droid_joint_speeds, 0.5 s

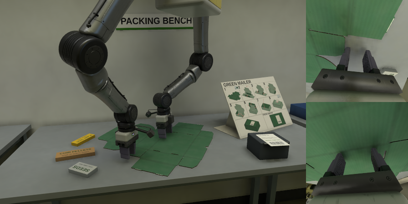R joints -2 18 -65 80 11 -66 61, 153 -75 823, -9 0 -100, 2 -100 0, 70. L joints 25 36 -103 86 22 -49 -92, 196 206 831, 0 0 -100, -4 100 0, 36. Torso joints 678. Base. Camera -283 891 1245, 45 -86 -24, -89 -46 -3

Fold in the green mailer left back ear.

[0.01, -0.03, 0.00, -0.09, 0.00, 0.05, -0.01, 0.26, 0.00, 0.00, 0.00, -0.01, 0.00, 0.00, 0.00, 0.62, 0.000, 0.000, 0.000, 0.000]
